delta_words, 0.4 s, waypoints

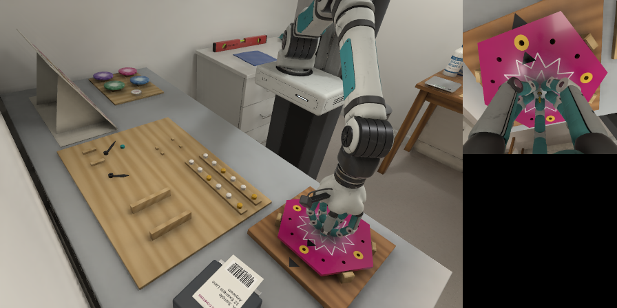R 271 514 424, 0 100 0, 50 0 87, 18, tips 0 -17 147, 16 -5 146, 11 13 146, -10 14 146, -17 -5 147. Base. Camera 1378, 5 60 80, 100 -8 0

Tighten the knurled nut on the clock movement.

R up 1 cw 48 close 15t500516491i480506487m486484487r512482487l522506487 B500500500
